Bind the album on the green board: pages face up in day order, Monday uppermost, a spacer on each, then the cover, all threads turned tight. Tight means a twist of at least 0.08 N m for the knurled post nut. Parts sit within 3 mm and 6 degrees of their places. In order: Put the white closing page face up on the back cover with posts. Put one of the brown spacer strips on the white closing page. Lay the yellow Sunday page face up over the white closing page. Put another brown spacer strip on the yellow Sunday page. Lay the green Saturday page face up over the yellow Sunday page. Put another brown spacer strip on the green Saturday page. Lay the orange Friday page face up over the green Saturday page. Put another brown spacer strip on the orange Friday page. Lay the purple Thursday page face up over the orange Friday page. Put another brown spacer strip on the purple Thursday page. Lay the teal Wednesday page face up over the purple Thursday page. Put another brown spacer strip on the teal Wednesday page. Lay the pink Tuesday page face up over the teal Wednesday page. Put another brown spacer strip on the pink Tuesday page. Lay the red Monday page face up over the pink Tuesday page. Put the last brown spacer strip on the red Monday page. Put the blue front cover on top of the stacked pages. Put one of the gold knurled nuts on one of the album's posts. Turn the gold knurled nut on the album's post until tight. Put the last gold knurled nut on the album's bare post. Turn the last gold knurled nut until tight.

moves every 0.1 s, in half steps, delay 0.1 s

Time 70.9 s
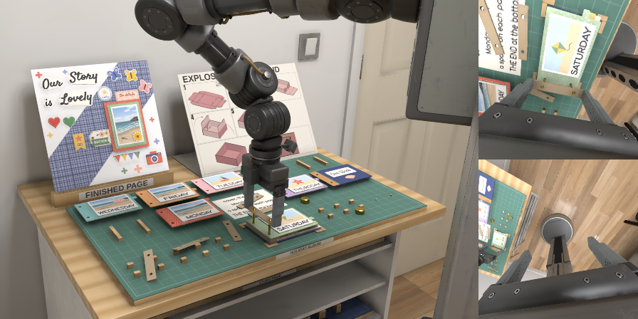C522 R647536504500600500595500470110e688425471 L513639516500600500555500416094e464528516

L500528500e509512513
L500522500
L501514502
L501510498500500500516
hold
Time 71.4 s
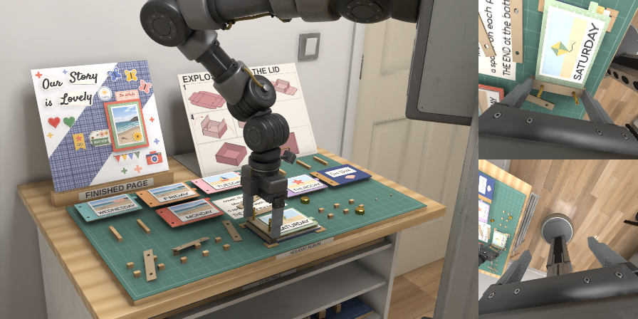C522 R647536504500600500595500470110e688425471 L513644517500600500555500416094e465531519

hold
hold
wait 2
L500488500
L500472500
L497448503
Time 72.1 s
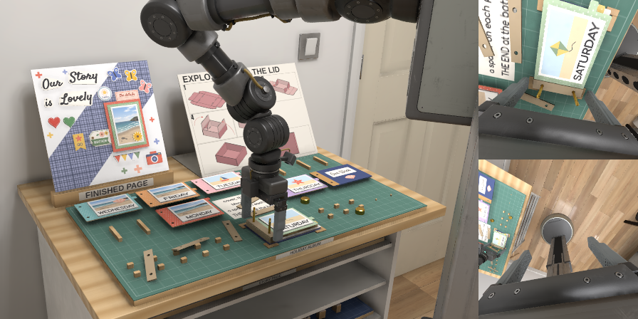C522 R647536504500600500595500470110e688425471 L512643517500600500555500416110e465530518

L490434505
L474442515
L457464525
L435484541
L417494552
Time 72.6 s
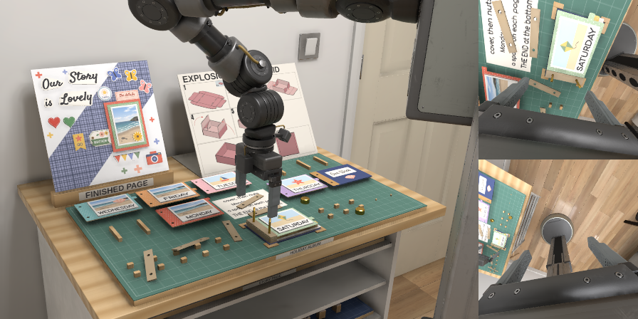C522 R647536504500600500595500470110e688425471 L506631520500600500555500416110e459520509

L407500559
L405500559
L405500559
L407498559
L407500559
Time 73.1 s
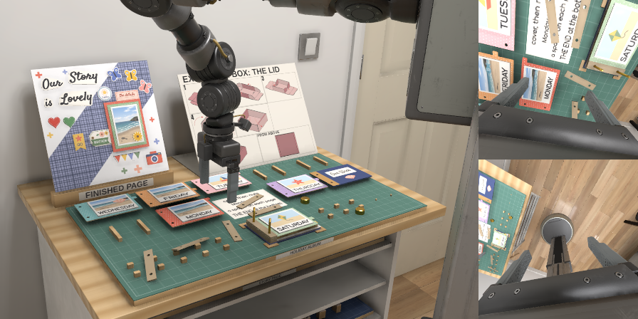C522 R647536504500600500595500470110e688425471 L483631535500600500555499416110e457515504

L405500559502502501500
L405502559
L407504559
L414512555
L425520546
